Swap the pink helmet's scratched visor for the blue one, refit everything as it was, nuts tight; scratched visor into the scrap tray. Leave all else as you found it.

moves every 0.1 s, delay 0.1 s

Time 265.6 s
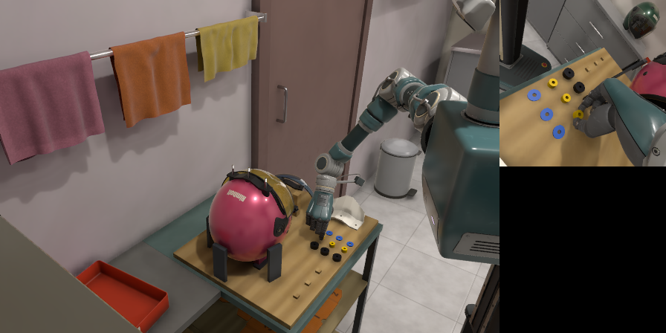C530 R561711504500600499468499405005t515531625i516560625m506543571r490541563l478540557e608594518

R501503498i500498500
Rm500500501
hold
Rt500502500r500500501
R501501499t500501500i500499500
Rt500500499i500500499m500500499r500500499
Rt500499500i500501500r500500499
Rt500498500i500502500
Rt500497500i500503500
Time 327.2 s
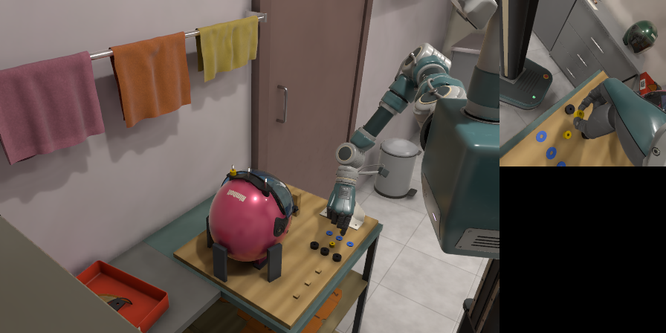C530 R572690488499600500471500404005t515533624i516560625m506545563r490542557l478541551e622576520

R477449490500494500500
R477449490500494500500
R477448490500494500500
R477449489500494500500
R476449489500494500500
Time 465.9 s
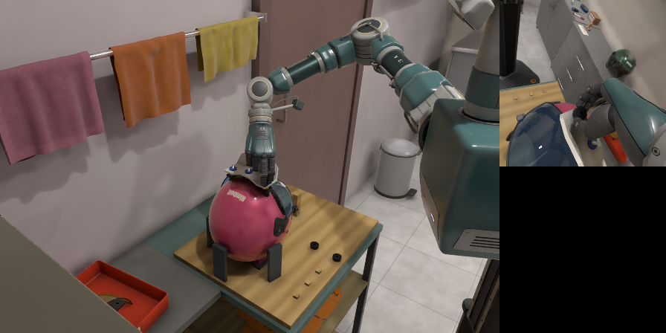C530 R512640479500600500494500400019t516532623i524565625m506566625r490540559l479539554e584561519

R501499498500523500500t500512496i499494498m500492497
R500499498500511500500r499501499l500501499
Rl500501499
Rt501513496i499495499r500501499
hold
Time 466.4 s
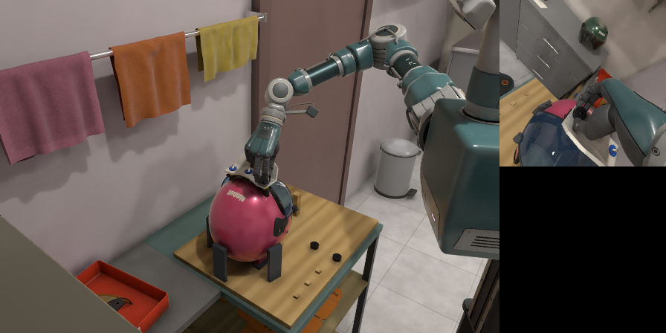C530 R512640479500600500458500409019t515531623i524565624m506566625r490542557l478541551e594564522

R501499499500503500500t502517494i499492498m500490496r500501499e503499500
R501499499500513500500t502521492i498490497m500488495
R502499498500522500500t502523491i498489496m500487494
R502499497500526500500t502518494i498492498m499489496
R501499497500524500500t501515495i499493498m499491496
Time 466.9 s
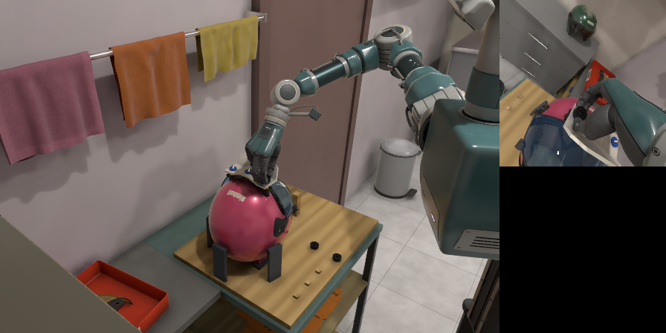C530 R513640479500600500440500420019t515532623i523564625m507566625r490543556l478541551e598565522

R500499497500514500500i499494498
R500499498500505500500m500491497
Rt503516495m500490497
Rt503519494i499492498m500489496
R501499498500503500500t504523492i499490497m499486495
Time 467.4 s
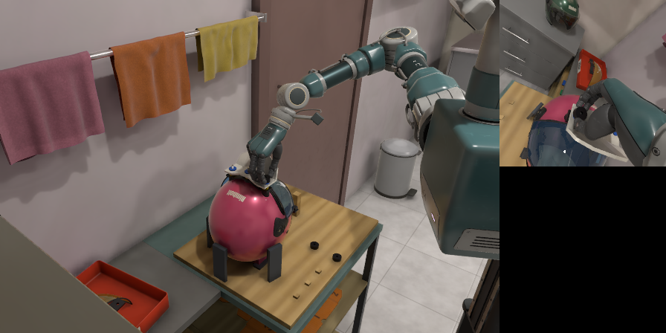C530 R513640479500600500427500432019t514531623i523564625m506566625r490543556l478541551e602566522

R501499498500512500500t504523491m499486494
R501499497500521500500t504525491i498488497m499484494e506488498
R500499497500525500500
R500499497500523500500
R500499497500514500500
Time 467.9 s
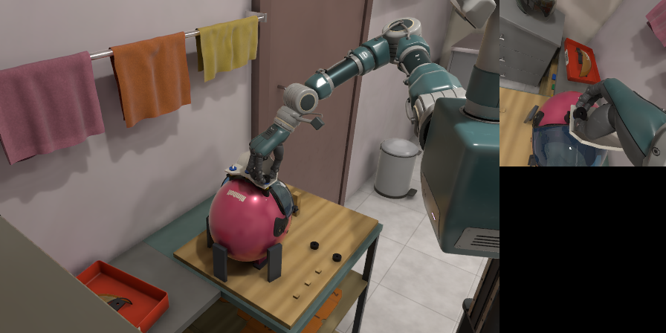C530 R513640479500600500411500454018t514531624i524563625m505565625r490543556l478541551e603560521

Rt505524491i499491497m500486494
Rt507523492
hold
Rt506522493i498493498m500487495
Rt506521493
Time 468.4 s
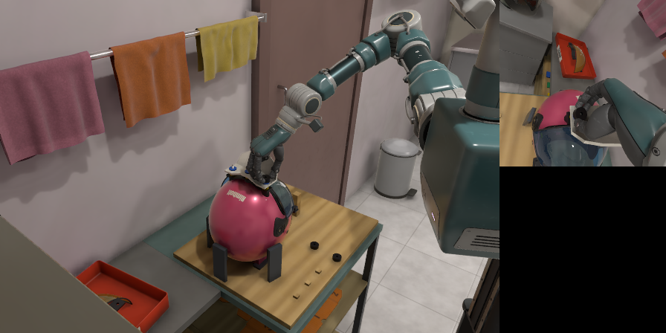C530 R513640479500600500408500462018t513531624i524562625m506566625r490543556l478541551e602556520

R501500498500506500500m500488495
R501500497500513500500t507520493
R501500497500517500500
R500500496500518500500
R501499497500514500500t507521493m499487495e503514503
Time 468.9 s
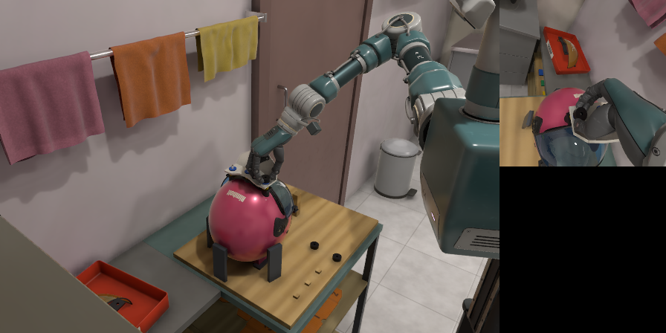C530 R512640478500600500402500478019t513531624i523563625m507566626r490543556l478541551e602557520

Ri499492497
R501500498500502500500
R501500498500501500500
Rt508522492
Rm499486494
Rt509523492i498492497
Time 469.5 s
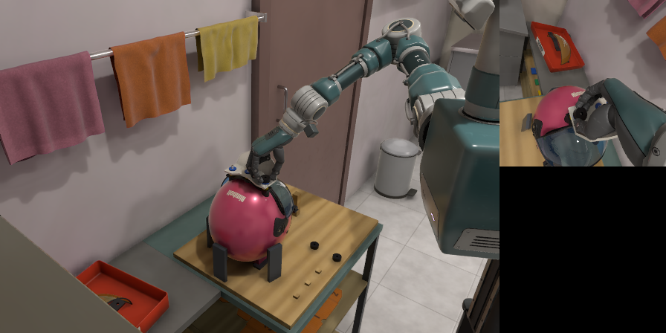C530 R512640478500600500401500487019t513531624i524563625m506566626r490543556l478541551e603561521

R501500497500506500500i498491497
R501500497500512500500t509524491m499485494
R501500497500517500500i498490497
R500499497500518500500m500485494
R500499497500513500500
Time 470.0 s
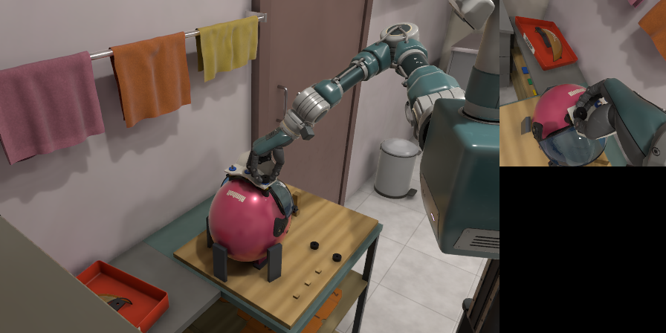C530 R512640478500600500400500504018t514531624i524563625m505566626r490543556l478541551e602564522

hold
hold
hold
R501500499500508500500t509522492i498491497m499485494
R501500498500514500500
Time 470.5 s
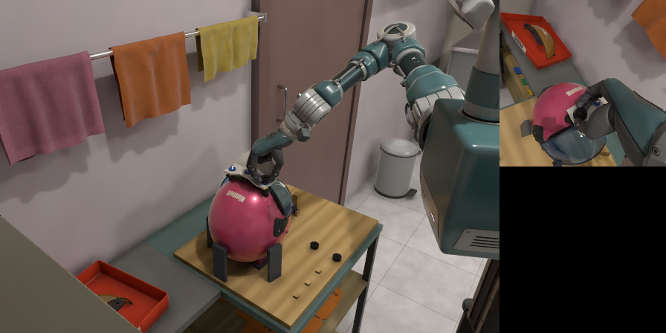C530 R512640478500600500401500512018t513531624i524563625m506566626r490543556l478541551e600563521

R500500497500518500500t510522492
R500500497500517500500m500486494
R500499498500511500500
hold
hold
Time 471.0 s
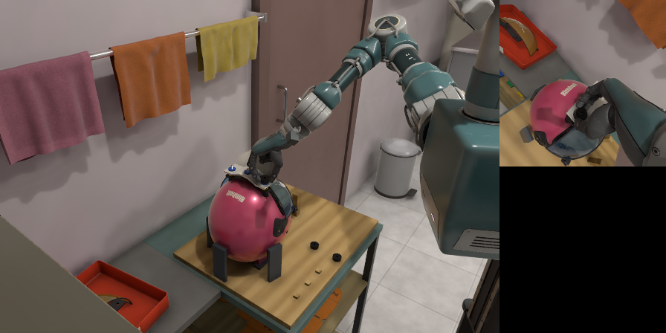C530 R512640477500600500406500535019t513531624i524563625m506567626r490543556l478541551e593559520

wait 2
R501500499
Rt512522492m499485494
hold
R501499499
hold
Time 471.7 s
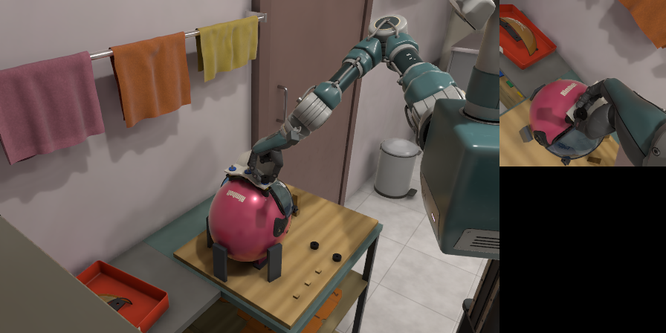C530 R512640478500600500406500534019t514531624i524563625m506566626r490543556l478541551e593559520

hold
R501499499500510500500
R500499498500517500500
R500499497500514500500
hold
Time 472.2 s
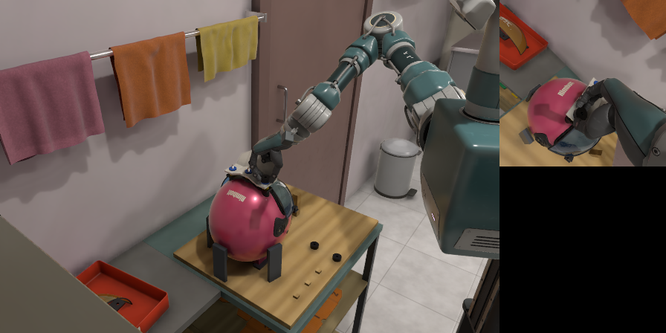C530 R512640478500600500412500547019t515531624i523563625m506566626r490543556l478541551e589557519

R501499499500502500500
hold
hold
hold
R501499498500507500500
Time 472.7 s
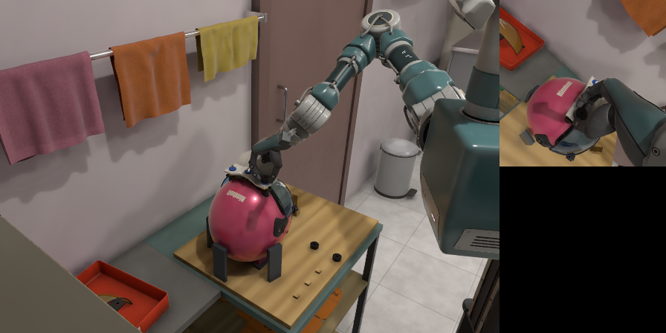C530 R512640478500600500413500549019t515531624i524563625m506566626r490543556l478541551e587555519

R501499499500513500500
R500499499500516500500
R500499499500515500500
R500499499500510500500
hold
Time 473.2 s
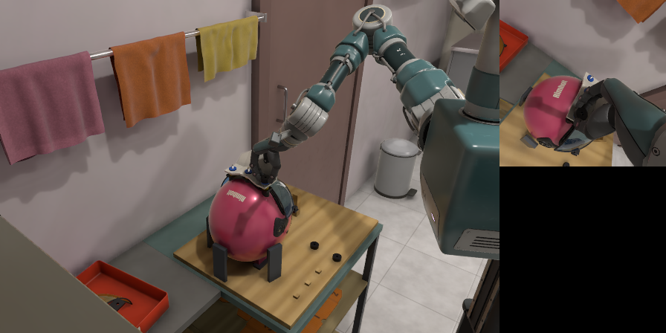C530 R512640478500600500424500565019t513531624i524562625m506567626r490543556l478541551e581552516

hold
Rt510517494i499495498m500488495
Rt503506499i499498500m500496499
Rt500499500i500501500m500501500
Ri500502500m500501500
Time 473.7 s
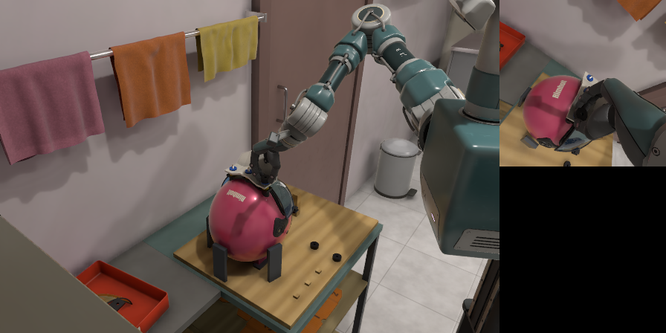C530 R512640478500600500425500566020t512530624i524562625m506567626r490543556l478541551e580552516

Rt501499500i500503500m500502500
Rt501499500i500503500m500502500
Rt502495500i500505500m500504500r500499501l500499501
Rt503495500i500505500m500502499r500497503l501498503
Rr500498506l501498505
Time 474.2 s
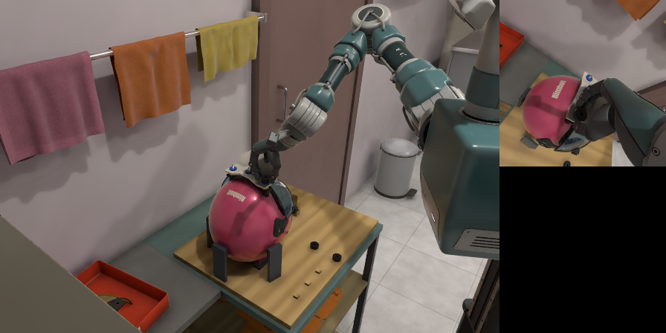C530 R512640478500600500426500567029t513525624i524568625m506571626r490542557l478541552e580552516

Rt501499500
Rr500500503
Rr500500502l500500502
R501498498r500500502
R501492498r500500502l500500502
R501485498500499500500r500500502
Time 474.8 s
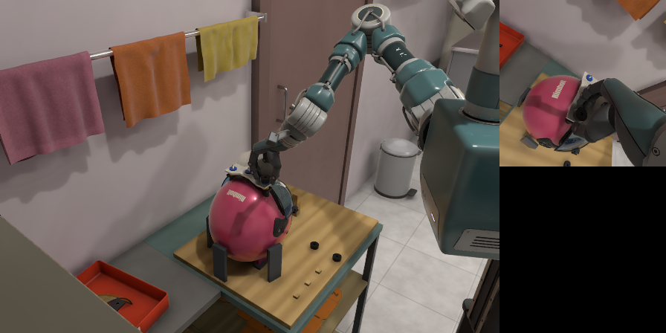C530 R512640478500600500426500567033t515523624i524570625m506571625r490540563l479539557e580552516

R503478498500496500500r500500502l500500502
R505476497500492500500m500499500
R507482496500487500500
R508491496501483500500
R509497497501480500500
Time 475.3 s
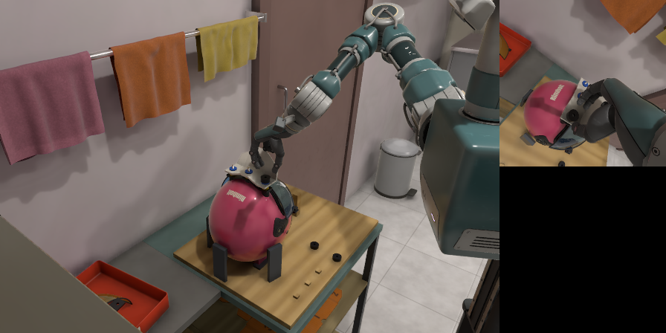C530 R513630477500600500419500559032t515523624i524570625m506570625r490540566l478539560e589552518

R509499496500479500500
R510499496500480500500
R510499496500480500500
R511500496500479500500e533586502
R511501496500479500500e528591495
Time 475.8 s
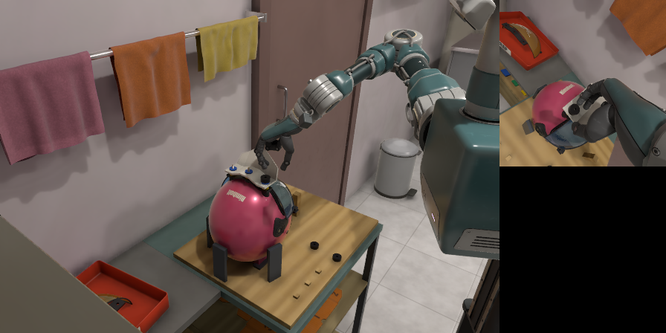C530 R518630476500600500404500527032t515523624i524570625m506570625r490540566l478539560e605571523

R512501497501480501500e524577488
R513501498501480501500e520558484
R515502498501480500500
R517504499501480500500
R520505501501480500500
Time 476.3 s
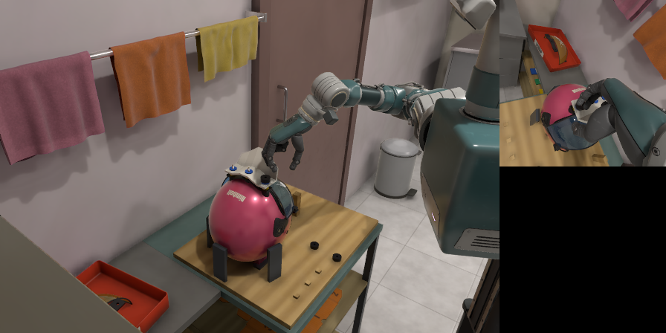C530 R524630475500600500400500491032t515523624i524570625m506570625r490540566l478539560e617605518

R522506502500480500500
R523509503500480500500
R523511504501479500500
R523514504501479500500
R522516505501480500500
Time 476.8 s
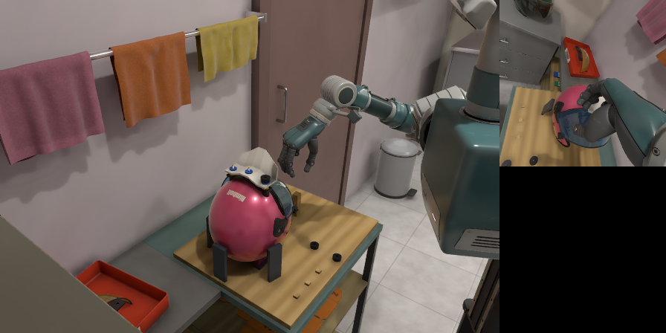C530 R535634477500600500410500457032t515523624i524570625m506570625r490540566l478539560e628618509

R522521506501480500500
R521526508501480500500
R519535510500480499500
R517542511500482499500
R513549513501484500500
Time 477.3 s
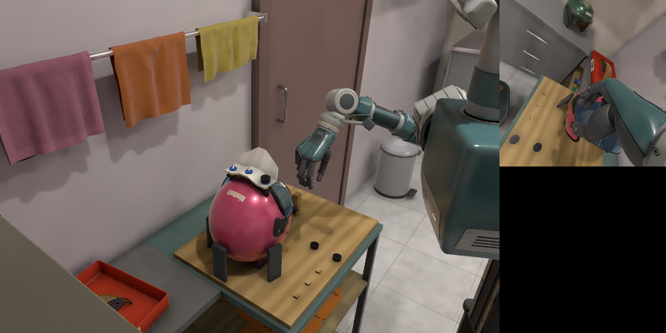C530 R546647481500600500431500428032t515523624i524570625m506570625r490540566l478539560e637624501

R509553514501487500500
R506555514501488500500
R505555514501489500500
R505554514501489501500
R506554513500489500500
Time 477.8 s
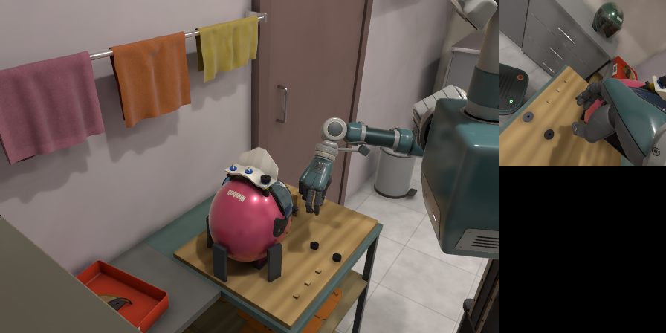C530 R551674489500600500450500413032t515523624i524570625m506570625r490540566l478539560e639628497

R506552513500490500500
R505549512501490500500
R504537509501492501500
R503523505501495501500
R501510502
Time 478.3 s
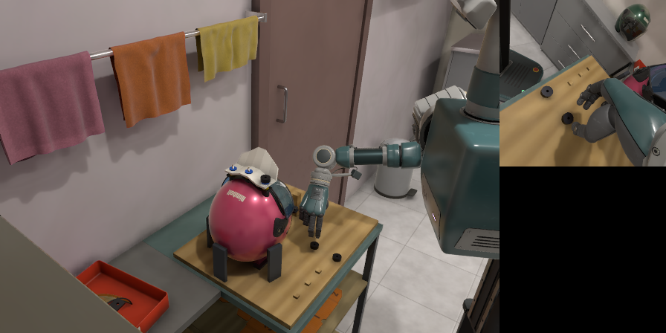C530 R554699495500600500466500406032t515523624i524570625m506570625r490540566l478539560e633632496

hold
hold
hold
hold
R500504498
R500510496
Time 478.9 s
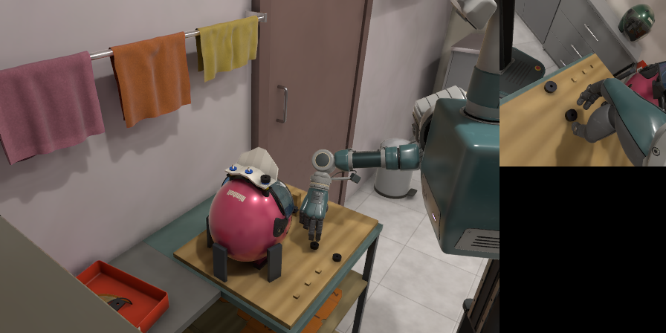C530 R554702496500600500467500405032t515523624i524570625m506570625r490540566l478539560e633633496

R499518495
R499522496
R500520498
R500513499
R500506499
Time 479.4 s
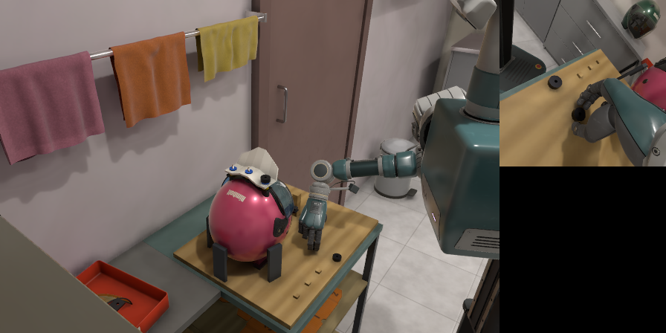C530 R554711495500600500467500405032t515523624i524570625m506570625r490540566l478539560e630636494

hold
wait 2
Rt500504500i500496500m500496500
hold
Rt500504500i500496500m500496500
Rt500504500i500496500m500496500
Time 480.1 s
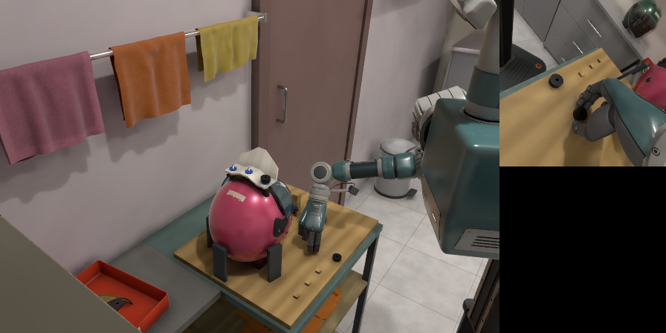C530 R554712495500600500467500405027t515526624i524567625m506567625r490540566l478539560e630637493

hold
Rt500504499i499499500m500498499l501500499
Rt501511497i499497499m500495498r500500497l501500497
Rt501517495i499494498m500492497
Rm500492497r500500497l501500497
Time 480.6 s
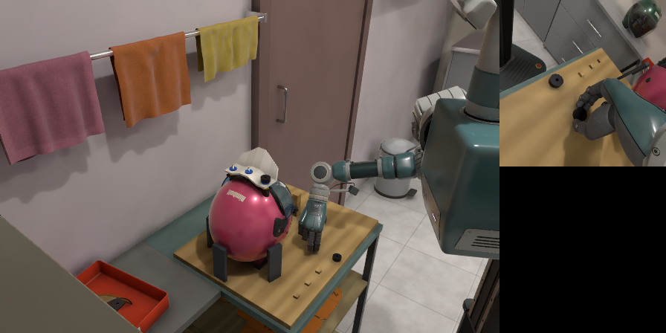C530 R554712495500600500467500405021t515529624i524564625m506565625r490540565l479539559e630637493

Rt500510498i499495499m500493498r500500497l501501497
Rr500500497
Rr500500497l500500498
Rt500511497r500500497l500500498
R500496499
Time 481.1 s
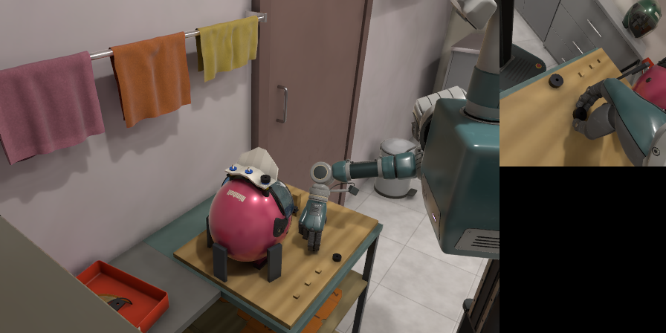C530 R554712495500600500467500405020t515529624i523563625m506565625r490540560l479540554e630637493

R500489499
R500477499t500510497i500496499r500501498l500501499
R500463497500499500500
R499452494500497500500l500501499
R497448490500495499500i499497499r499502499l500501499
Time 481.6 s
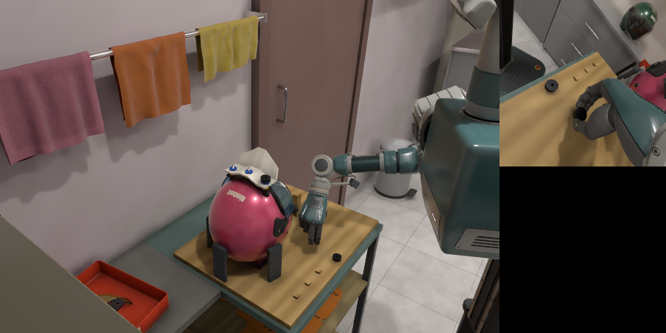C530 R554703495499600500468500405020t515529624i524563625m506565625r491541557l479541552e632634495

R496447487500494499500t500512497i499496499m500493497
R494446486500493500500t500515496i499494499m500492497
R495446486499493500500t501517495i499493498m499491496r500501500
R495446486499493500500
R495446486500493500500t500515496i499494498
